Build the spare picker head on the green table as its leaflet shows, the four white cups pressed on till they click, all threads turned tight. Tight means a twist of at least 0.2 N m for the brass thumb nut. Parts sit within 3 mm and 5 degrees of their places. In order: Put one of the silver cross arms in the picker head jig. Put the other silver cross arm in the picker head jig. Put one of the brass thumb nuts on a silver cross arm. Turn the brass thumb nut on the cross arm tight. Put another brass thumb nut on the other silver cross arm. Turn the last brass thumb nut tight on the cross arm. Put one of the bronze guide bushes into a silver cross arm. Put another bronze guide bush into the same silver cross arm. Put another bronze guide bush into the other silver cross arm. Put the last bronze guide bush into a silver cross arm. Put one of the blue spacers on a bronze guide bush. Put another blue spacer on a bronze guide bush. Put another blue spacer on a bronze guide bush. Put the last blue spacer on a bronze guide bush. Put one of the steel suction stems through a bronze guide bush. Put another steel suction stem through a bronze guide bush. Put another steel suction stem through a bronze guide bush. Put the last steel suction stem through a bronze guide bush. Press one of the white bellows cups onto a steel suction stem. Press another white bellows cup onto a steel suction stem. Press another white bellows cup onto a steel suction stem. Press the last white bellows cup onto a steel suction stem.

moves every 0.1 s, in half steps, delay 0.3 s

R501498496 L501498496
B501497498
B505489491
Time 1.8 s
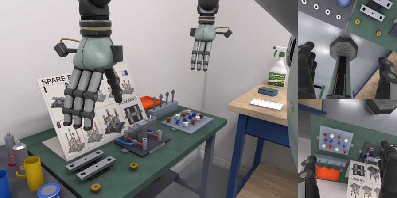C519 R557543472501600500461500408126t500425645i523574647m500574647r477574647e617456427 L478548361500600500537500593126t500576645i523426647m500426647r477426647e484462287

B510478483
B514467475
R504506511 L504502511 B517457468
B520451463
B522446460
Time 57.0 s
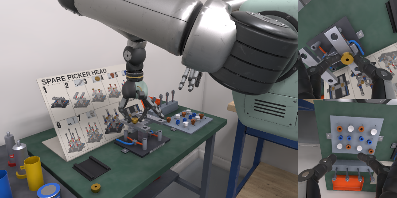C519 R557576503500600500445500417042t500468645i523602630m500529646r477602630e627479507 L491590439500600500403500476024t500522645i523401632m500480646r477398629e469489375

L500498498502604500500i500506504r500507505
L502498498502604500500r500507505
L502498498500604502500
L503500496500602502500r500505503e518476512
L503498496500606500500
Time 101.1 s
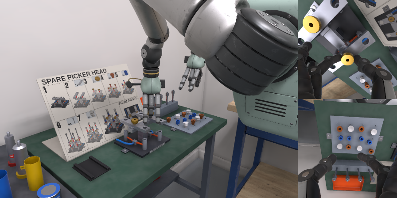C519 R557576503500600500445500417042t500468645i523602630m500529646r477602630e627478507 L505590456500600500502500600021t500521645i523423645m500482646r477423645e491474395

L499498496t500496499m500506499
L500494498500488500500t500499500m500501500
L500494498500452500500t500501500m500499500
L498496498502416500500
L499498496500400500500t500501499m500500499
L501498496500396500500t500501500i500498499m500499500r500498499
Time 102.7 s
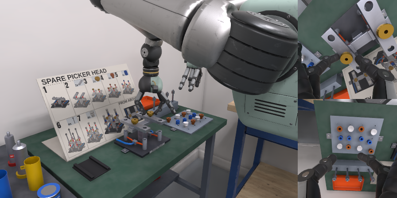C519 R557576503500600500445500417042t500468645i523602630m500529646r477602630e627479507 L505589456500600500401500488031t500525645i523408638m500477646r477407637e480488392

L501498496500398500500r500496496e500500500
L501500496500396500500e500500500
L498498498502398500500e502496500
L500498498502398500500e500500500
L501498496500398498500
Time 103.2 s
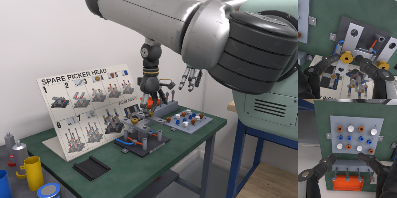C519 R557576503500600500445500417042t500468645i523602630m500529646r477602630e627479507 L505590456500600500464500407031t500525645i523397629m500477646r477400631e479491392

L501498496500404498500
L498500498500440500500e497516504
L498500498500478500500
Lm500499500
hold
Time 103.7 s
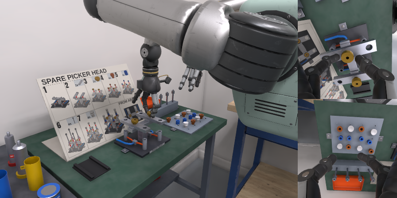C519 R557576503500600500445500417042t500468645i523602630m500529646r477602630e627479507 L505589456500600500555500417031t500525645i523398629m500477646r477397629e478493392

L503498496t500498500m500501500
L503498496500504500500t500495500m500505500
L504500499500506500500
Lt500496500m500505500
L500500498502510500500t500498499m500502499r500501501
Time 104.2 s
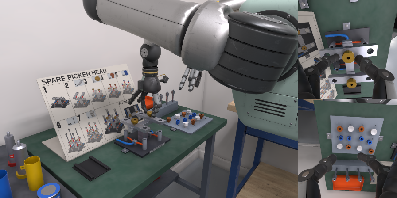C519 R557576503500600500445500417042t500468645i523602630m500529646r477602630e627479507 L504590456500600500563500422031t500525645i523398629m500476646r477397629e478494392

L500500498502544500500t500495498i500503502m500507497r500504503
L500500498500582500500t500493497i500507506m500509496r500506505e511478504
L500500498500600502500m500509497r500506505
L501498496500602502500t500493498i500506505m500509497r500506505
L501498496500604500500i500506505r500506505e514476503
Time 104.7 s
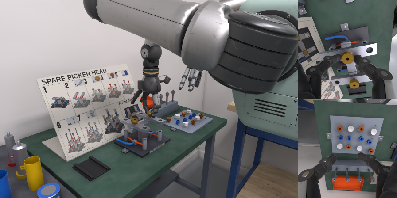C519 R557576503500600500445500417042t500468645i523602630m500529646r477602630e627479507 L505590456500600500549500413023t500522645i523399630m500481646r477399630e478493392

L501498496500606500500t500492498i500506505m500510497r500507504
L501498496500604500500r500507504
L501500496500602500500i500503502r500507504e517474506
L501500496500602500500t500493498i500502501m500511497r500507504
L501498496500602500500i500503502r500507504
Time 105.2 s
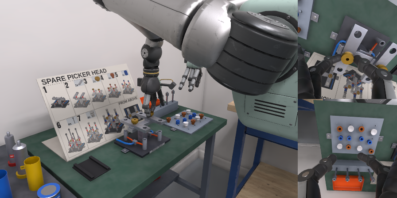C519 R557576503500600500445500417042t500468645i523602630m500529646r477602630e627479507 L505590456500600500456500410022t500521644i523408638m500481645r477408637e482486393

L501500496500602500500r500506503e523474507
L499500496500602502500i500503502r500506503
L501500496500604502500i500501500
L501500496500604500500
L499500496500604500500i500501500
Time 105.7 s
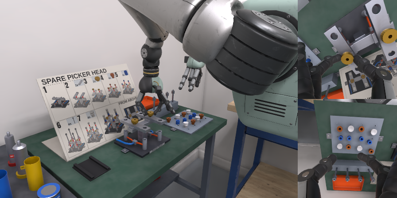C519 R557576503500600500445500417042t500468645i523602630m500529646r477602630e627479507 L505590457500600500401500486021t500520644i523412641m500481646r477418643e487478394

L499500496500602500500i500504502e511492504
L499500496500602500500e498504502
L499500496500602500500i500505502e498504502
L499500496500602500500e502502502
L501500496500596500500i500503501e502502502
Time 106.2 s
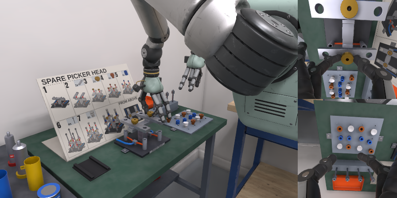C519 R557576503500600500445500417042t500468645i523602630m500529646r477602630e627479507 L505590456500600500434500575021t500520644i523415642m500481646r477422645e492473395

L500500498502560500500
L498500498502522500500
hold
hold
L500498498500498500500t500494498i500501501m500508497
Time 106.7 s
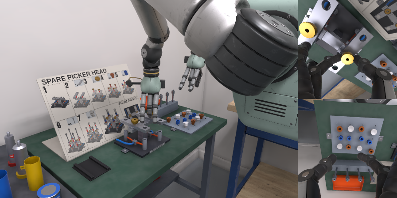C519 R557576503500600500445500417042t500468645i523602630m500529646r477602630e627479507 L505590456500600500509500600021t500521645i523421644m500482646r477422645e492472395

L500498498500488500500t500498499i500501500m500503499
L500498498500452500500t500501500i500500499m500499500
L498498498500416500500i500499500
L498498498500400500500t500501500i500499500
L501498496500396500500t500501500m500499500
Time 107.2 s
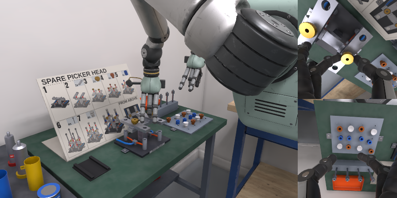C519 R557576503500600500445500417042t500468645i523602630m500529646r477602630e627479507 L505590456500600500509500600022t500521645i523422645m500481646r477422645e492473395

L501498496502396500500t500503500m500498500
L500498498502398500500e484526499
L500498498500396500500
L501498496500396500500i500490495m500499500r500490495
L501498496500396500500t500501500i500486492r500486492
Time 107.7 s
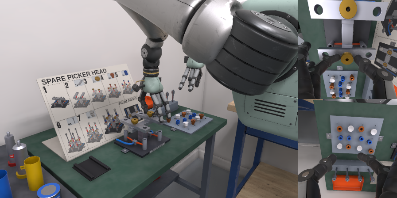C519 R557576503500600500445500417042t500468645i523602630m500529646r477602630e627479507 L505590456500600500421500561028t500523645i523421645m500478646r477422645e485480393

L501498496500396498500i500484490m500499500r500486492e487528501
L498498498500394498500i500487491r500487491
L500498498500396500500i500490492r500490493
L501500496500396500500i500494495r500491493e495518503
L501498496500398500500e502500502
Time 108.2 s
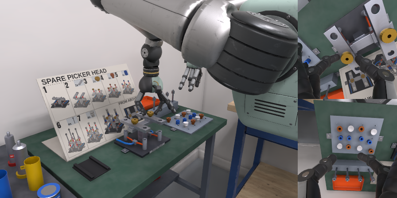C519 R557576503500600500445500417042t500468645i523602630m500529646r477602630e627479507 L505590456500600500405500467031t500525645i523406636m500477646r477409638e481488392

L500498498500396500500i500498498
L500498498500396500500e502502502
L499500496500396500500i500499499r500499499e502498500
L501498496502394500500
L501498496502396500500e496514501
